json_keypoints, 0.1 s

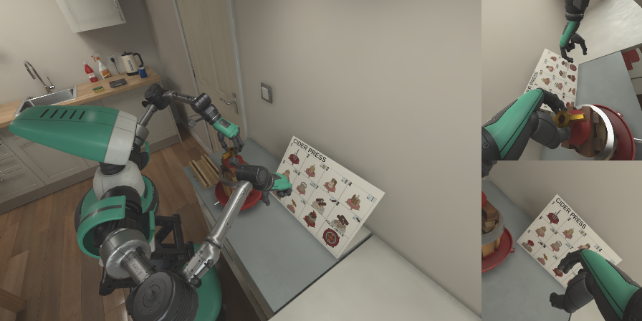R 536 -232 237, -1 0 -100, 93 36 0, 48, tips 15 15 124, 24 78 125, 6 78 125, -10 41 66, -22 39 60. L 474 30 287, 2 -1 -100, -69 72 -2, 28, tips 14 -26 124, 23 -69 125, 6 -69 125, -10 -42 56, -22 -42 51. Base. Camera 318 -680 831, 20 74 -64, 93 -35 -11
{"right": {"points": [537.1, -232.2, 357.4, 504.7, -244.2, 237.5, 568.3, -219.7, 237.2], "thumb": [15.2, 15.0, 124.0], "index": [23.6, 77.9, 125.2], "middle": [6.1, 78.4, 125.1], "ring": [-10.2, 40.6, 66.2], "little": [-21.8, 38.6, 59.9]}, "left": {"points": [471.2, 31.3, 407.0, 457.4, 47.6, 286.5, 490.5, 12.9, 287.6], "thumb": [14.4, -26.2, 123.6], "index": [23.2, -69.5, 125.3], "middle": [5.9, -68.7, 124.8], "ring": [-10.0, -42.1, 56.0], "little": [-22.0, -42.2, 50.7]}, "base": [0.0, 0.0, 0.000]}

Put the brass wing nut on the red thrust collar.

{"right": {"points": [536.9, -232.3, 357.5, 504.5, -244.3, 237.6, 568.1, -219.8, 237.3], "thumb": [15.3, 15.0, 124.0], "index": [23.6, 78.1, 125.2], "middle": [6.0, 77.8, 125.1], "ring": [-10.2, 40.6, 66.4], "little": [-21.5, 38.6, 59.8]}, "left": {"points": [470.4, 30.4, 401.7, 461.7, 41.2, 281.4, 484.5, 17.3, 282.1], "thumb": [16.2, -48.0, 116.7], "index": [21.7, -56.8, 122.0], "middle": [6.3, -58.1, 121.2], "ring": [-10.5, -41.6, 56.7], "little": [-21.6, -42.2, 50.5]}}
